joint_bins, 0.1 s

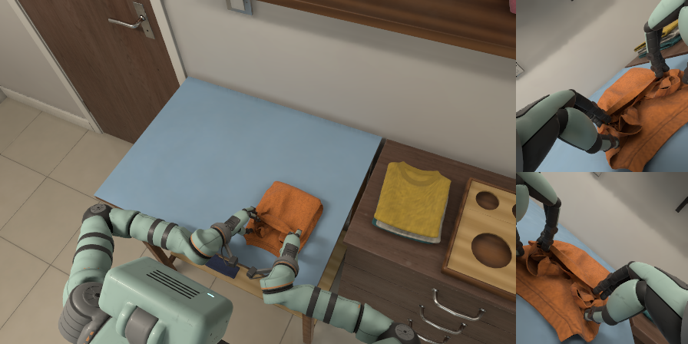R joints 69 41 -72 125 34 -106 129, 512 -29 34, 42 17 -89, 90 1 43, 26, tips 12 20 106, 18 57 108, 3 59 108. L joints 61 56 -65 130 27 -86 116, 519 97 32, 41 -20 -89, -90 8 -43, 25, tips 12 -20 106, 19 -56 108, 3 -59 107. Torso joints 161. Base. Camera 95 -257 1125, 45 32 -83, 46 -89 -10

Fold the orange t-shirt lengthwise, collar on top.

128 128 129 129 129 126 128 203 128 128 128 128 129 128 128 127 128 128 128 128 129 129 127 128 209 128 128 128 128 128 128 128 128 128 128 128 128 128
